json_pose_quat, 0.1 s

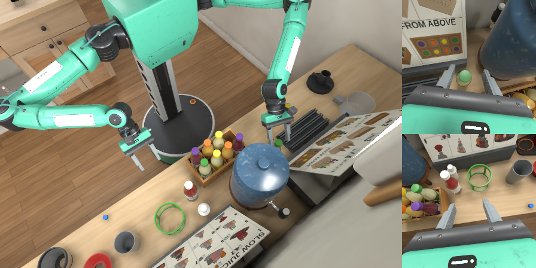R 512 -365 256, 61 -3 -79, -4 -100 0, 60. L 743 95 213, 60 -24 -77, -37 -93 0, 61. Camera 910 -379 1055, -41 26 -88, 61 79 -5
{"right": {"position": [0.512, -0.365, 0.256], "rotation": [0.009, 0.946, -0.020, 0.323], "gripper": 0.060}, "left": {"position": [0.743, 0.095, 0.213], "rotation": [0.063, 0.923, -0.177, 0.337], "gripper": 0.061}}

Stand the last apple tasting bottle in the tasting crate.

{"left": {"position": [0.743, 0.098, 0.204], "gripper": 0.055}}
